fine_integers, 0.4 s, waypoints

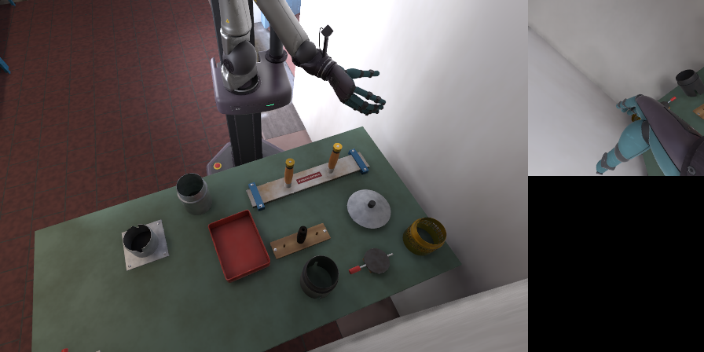R 363 355 400, 25 96 -14, 97 -25 -2, 96, tips 15 -12 123, 21 106 124, 4 106 125, -13 107 122, -28 104 102. Base. Camera 937 -60 987, -51 8 -86, 18 98 -2
36258,35513,40023,-15196,-11512,-12967,9600,1492,-1204,12306,2112,10563,12425,394,10631,12533,-1256,10666,12163,-2816,10434,10224,0,0,0

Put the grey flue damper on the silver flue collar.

35905,35142,40234,-15166,-11505,-13011,9600,1492,-1200,12307,2112,10562,12425,393,10631,12533,-1256,10666,12164,-2816,10434,10224,1093,898,0
